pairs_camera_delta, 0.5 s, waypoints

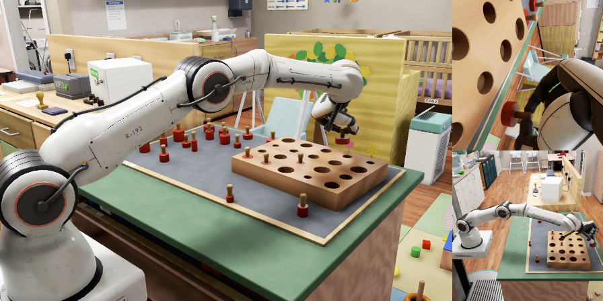R 375 -61 1251, 64 50 59, -56 -22 80, 1, tips 24 49 154, 26 80 157, 9 63 89, -15 60 80, -31 60 72. Base. Camera 494, -3 -94 -35

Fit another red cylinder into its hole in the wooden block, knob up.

position x=-108 y=-24 z=+21 rotation rx=-1.3 ry=+31.2 rz=+14.3 grip=-1 thumb thumb_x=+1 thumb_y=+6 thumb_z=-3 index index_x=+1 index_y=-7 index_z=-3 middle middle_x=+0 middle_y=+0 middle_z=+0 ring ring_x=+0 ring_y=+0 ring_z=+0 little little_x=+1 little_y=-1 little_z=+1 | base forward=+0 left=+0 turn_left=+0.0
